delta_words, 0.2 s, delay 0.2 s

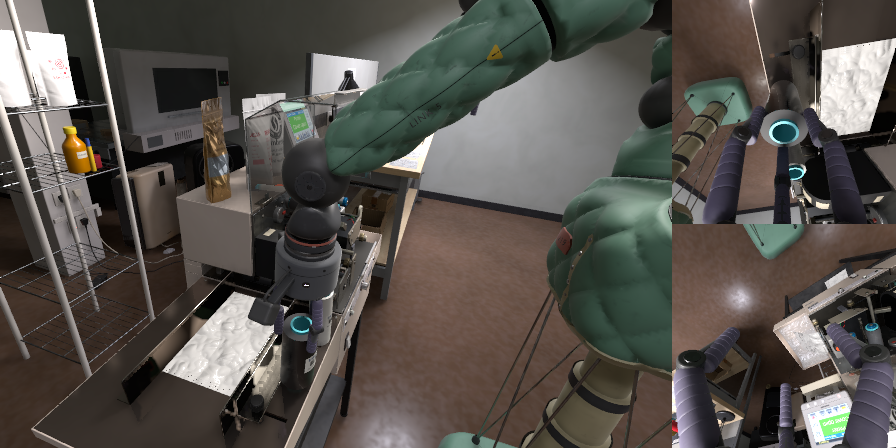R 287 93 850, 0 100 0, -31 0 -95, 102. L -22 356 381, -4 100 8, -100 -4 -3, 51. Camera 1394, 4 43 90, 100 -8 0

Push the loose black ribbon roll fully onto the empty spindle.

R right 1 tipaway 0 open 1 L right 76 up 29 away 9 tipaway 6 ccw 3 tipleft 4 close 10
